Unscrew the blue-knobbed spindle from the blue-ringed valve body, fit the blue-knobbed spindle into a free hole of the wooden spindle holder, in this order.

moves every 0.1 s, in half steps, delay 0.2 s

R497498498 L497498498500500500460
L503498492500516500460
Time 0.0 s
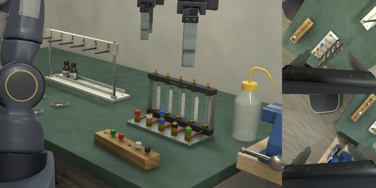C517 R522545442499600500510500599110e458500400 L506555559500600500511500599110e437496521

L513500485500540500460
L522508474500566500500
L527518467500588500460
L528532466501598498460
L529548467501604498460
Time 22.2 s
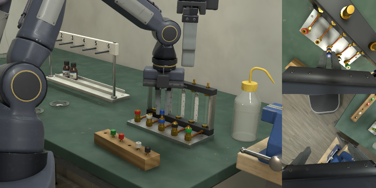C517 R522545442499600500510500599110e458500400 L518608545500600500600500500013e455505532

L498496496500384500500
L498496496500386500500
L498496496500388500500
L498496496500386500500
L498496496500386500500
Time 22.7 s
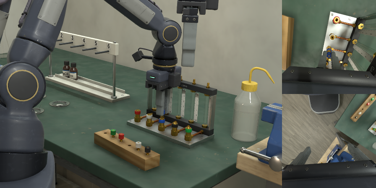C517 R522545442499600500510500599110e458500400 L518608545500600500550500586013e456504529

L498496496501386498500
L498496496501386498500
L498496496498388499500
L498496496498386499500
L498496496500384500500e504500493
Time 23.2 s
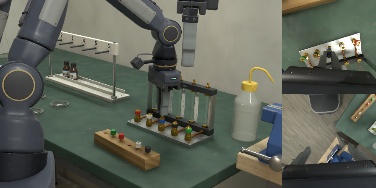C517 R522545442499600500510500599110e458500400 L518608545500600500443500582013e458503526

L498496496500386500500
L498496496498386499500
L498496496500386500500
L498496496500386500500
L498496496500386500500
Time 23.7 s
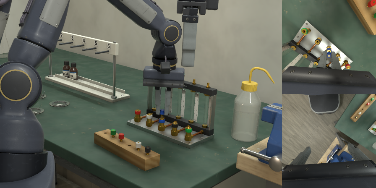C517 R522545442499600500510500599110e458500400 L518608545500600500400500502013e459502524

L498496496500388500500
L498496496500384500500
L498496496500384500500
L498496496500386500500
L498496496500386500500
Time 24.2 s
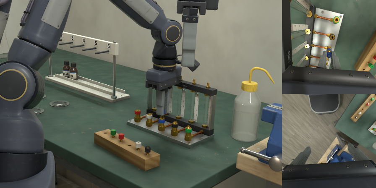C517 R522545442499600500510500599110e458500400 L518608545500600500449500414013e461502520

L498496496500402500500
L498496496501422498500
L498496496501450498500
hold
hold
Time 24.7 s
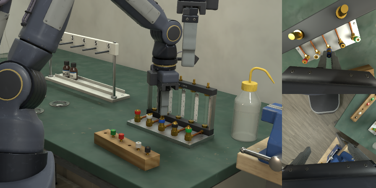C517 R522545442499600500510500599110e458500400 L518608545500600500533500406013e464501515

L498496496500500500510
L498496496500500500508
hold
hold
L498498499500502500500
R498500499 L497498501500522500500
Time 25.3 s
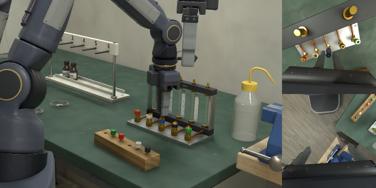C517 R522545442499600500510500599110e458500400 L518608545500600500537500407021e464501515

L497498501500550500500
L498498499500580500500
L498498499500602500500
L498498499500612500500
L497498498500614500500
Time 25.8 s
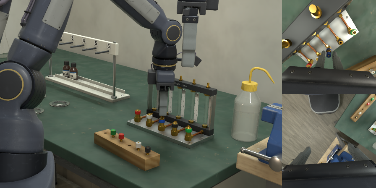C517 R522546442499600500510500599110e458500400 L518608545500600500484500401021e463501517

L497498498500612500500
L498498499500612500500
L498498499500614500500
L498498499500614500500
L498498499500610500500
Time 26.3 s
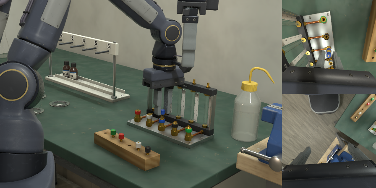C517 R522546442499600500510500599110e458500400 L518608545500600500410500456021e461502521

L499496497500614500500
L499496497500616500500
L497498498500614500500
L496500499500612500500
L498498499500612500500
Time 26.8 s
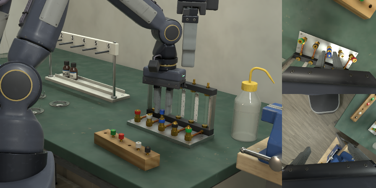C517 R522546442499600500510500599110e458500400 L518608545500600500416500555021e459502524

L498498499500612500500
L498498499500614500500
L497498498500612500500
L498498499501614498500
L498498499501612498500
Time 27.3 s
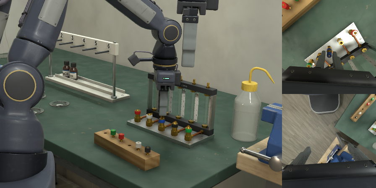C517 R522546442499600500510500599110e458500400 L518608545500600500516500599021e457503528

L498498499500612500500
L498498499502612501500
L498498499500612500500
L497498498500614500500
L498498499500616500500
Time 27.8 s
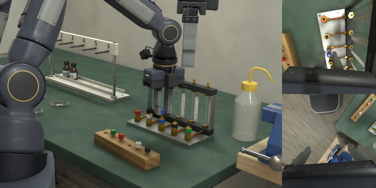C517 R522546442499600500510500599110e458500400 L518608545500600500593500537021e456504530

L498498499500612500500e493506517
L498498499500612500500
L497498498500612500500
L498498496501612498500
L499498497501598498500
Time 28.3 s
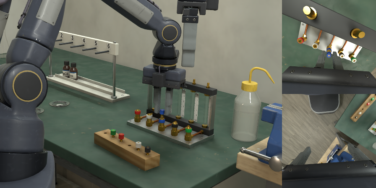C517 R522546442499600500510500599110e458500400 L518608545500600500584500445021e454505533

L498498499500578500500
L498498499500546500500
L498498499500518500500
hold
hold
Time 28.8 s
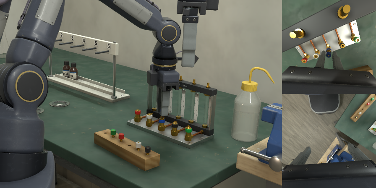C517 R522546442499600500510500599110e458500400 L518608545500600500530500405021e453506535

L498498499500500500480
hold
hold
hold
hold
hold
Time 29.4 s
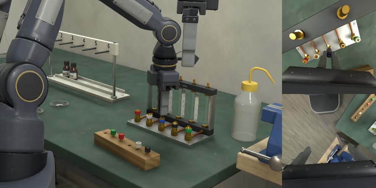C517 R522546442499600500510500599110e458500400 L518608545500600500530500404013e453506535

L498498496500490500500
L498498496500464500500
L498498496498434499500
L498498496498408499500
L498498496500392500500
L498498496500386500500
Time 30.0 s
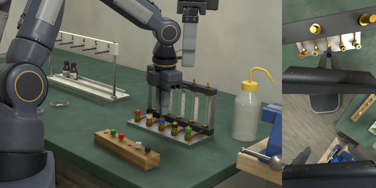C517 R522546442499600500510500599110e458500400 L518608545500600500559500420013e454506535

L498498496500386500500
L498498496500384500500
L498498496500384500500
L498498496500384500500
L498498496500388500500
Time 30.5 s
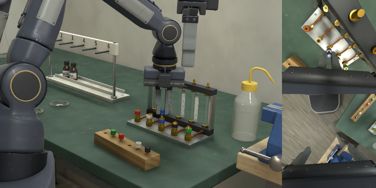C517 R522545442499600500510500599110e458500400 L518608545500600500599500510013e455505532

L498498496500388500500
L498498496500386500500
L498498496500382500500
L498498496500384500500
L498498496500388500500
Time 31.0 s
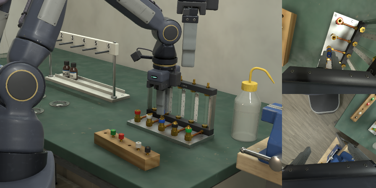C517 R522546442499600500510500599110e458500400 L518608545500600500531500595013e457503528

L498496496500386500500
L498496496500386500500
L498496496500386500500
L498496496500386500500e503500495
L498496496500384500500
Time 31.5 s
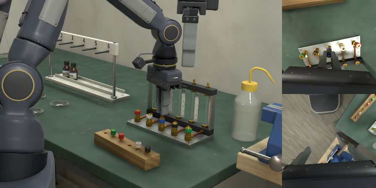C517 R522546442499600500510500599110e458500400 L518608545500600500434500575013e458502525

L498496496500386500500
L498496496500386500500
L498494496500384500500
L498494496500384500500
L498494496500386500500
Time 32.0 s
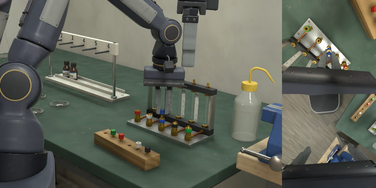C517 R522545442499600500510500599110e458500400 L518608545500600500400500491013e459502523

L498492496500388500500
L498492496500384500500
L498490496500384500500
L498490496500388500500
L498490496500394500500
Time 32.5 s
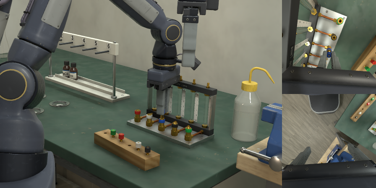C517 R522546442499600500510500599110e458500400 L518608545500600500459500409013e461501519

L498488496500410500500
L498488496500434500500
L498494499498468499500
L498498499500490500500
hold
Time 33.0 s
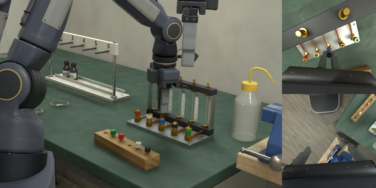C517 R522545442499600500510500599110e458500400 L518606545500600500536500407012e463501515

hold
L497492498
L497486498
L498480496
L498474499e494494491
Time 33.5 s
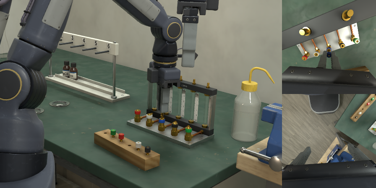C517 R522546442499600500510500599110e458500400 L518605545500600500537500407013e462500515

L498468499e491492489
L498462496500502500500e485492490
L490460486500512500500e469488496
L480462469500522500500
L466468446500532500500
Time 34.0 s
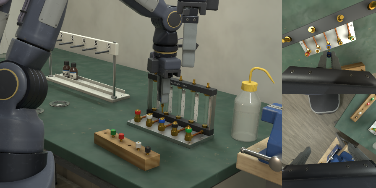C517 R522546442499600500510500599110e458500400 L518598545500600500535500406013e460499513

L460476430500538500500
L464486435500534500500
L471496449499522502500
L475500459499518502500e473498504
L475498459500518500500e474498499
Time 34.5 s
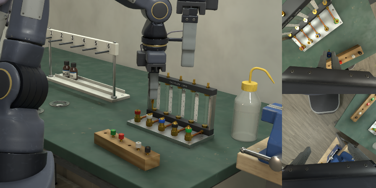C517 R522545442499600500510500599110e458500400 L510592530500600500506500400013e442495517

L478498461500518500500e478498500
L482500466500514500500e484498502
L485502473500512500500e489498502
L485502476500512500500e489500502
L483504474500512500500e491500499
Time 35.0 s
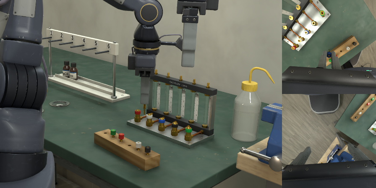C517 R522545442499600500510500599110e458500400 L505592521500600500493500400013e437495517

L485502473500512500500e491498492
L483502474500512500500e494492477
L483504474500514500500e495490465
L478514464500524500500e497488457
L473524453500534500500e500490457
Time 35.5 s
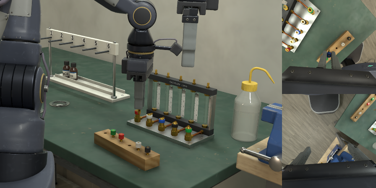C517 R522545442499600500510500599110e458500400 L501594514500600500480500402013e434494513

L478530461500534500500e506494473
L486530478498528499500e512498486
L494518491498518499500
L496506495
hold
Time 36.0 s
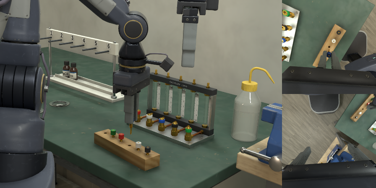C517 R522546442499600500510500599110e458500400 L497601507500600500456500410013e436492507

hold
L497508501
L498518503
L498524503
L497526501
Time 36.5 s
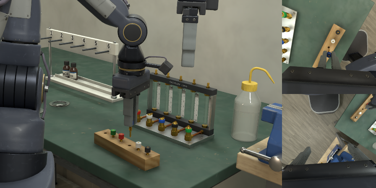C517 R522545442499600500510500599110e458500400 L497603507500600500455500411013e438492506

L496526499
L498522499
L498520499
L498520499
L497518501
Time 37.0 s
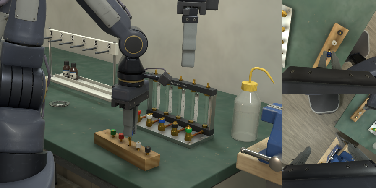C517 R522545442499600500510500599110e458500400 L497610507500600500455500411013e445492501

L498514499
L498512499
L498508499
L498506499
hold
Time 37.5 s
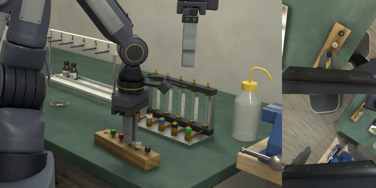C517 R522545442499600500510500599110e458500400 L497614507500600500455500411013e450493498

hold
L498502499500500500512
hold
hold
hold
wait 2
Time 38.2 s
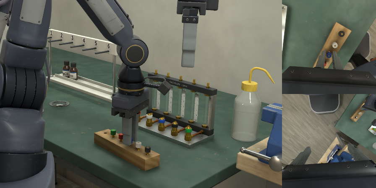C517 R522546442499600500510500599110e458500400 L497614507500600500455500411025e450493498

L498494499
L498478499
L498462499
L498454499
L498454499e452500550
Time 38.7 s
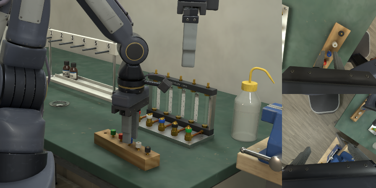C517 R522546442499600500510500599110e458500400 L497612507500600500455500411025e448493499

L498454499e453504563
L497456501e459506550
L496458499e468500512
L495458497e474492471
L497464498e481492456
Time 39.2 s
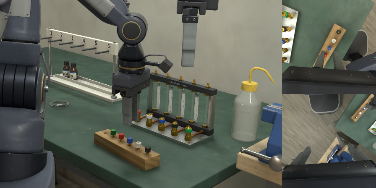C517 R522546442499600500510500599110e458500400 L497599507500600500455500411025e434493511

hold
L498494499
hold
hold
hold
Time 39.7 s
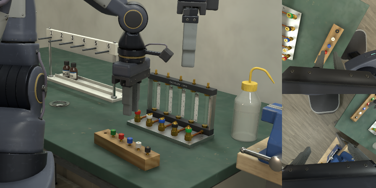C517 R522546442499600500510500599110e458500400 L497595507500600500455500411025e431492505

hold
hold
hold
hold
hold
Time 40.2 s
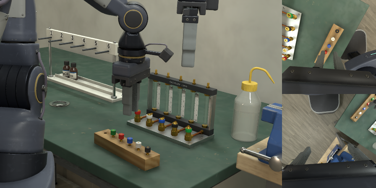C517 R522546442499600500510500599110e458500400 L497595507500600500455500411025e431492505

hold
hold
hold
hold
hold
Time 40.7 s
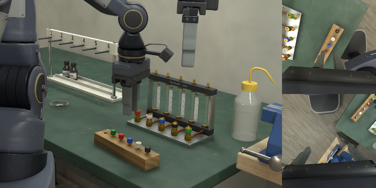C517 R522546442499600500510500599110e458500400 L497595507500600500455500411025e431492505

done
